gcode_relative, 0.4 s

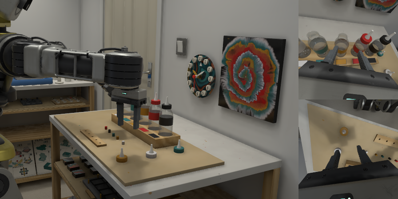R 352 -274 128, 0 0 -100, -30 96 0, 53. L 528 -97 150, 75 -33 -57, -40 -92 0, 61. Base. Camera -306 -1143 448, 64 74 -21, 76 -65 3

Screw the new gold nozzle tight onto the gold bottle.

T1 G91 G1 X-33.7 Y-16.0 Z-45.7 A0.0 B0.0 C22.8 S52.9
T2 G91 G1 X3.0 Y20.4 Z-24.8
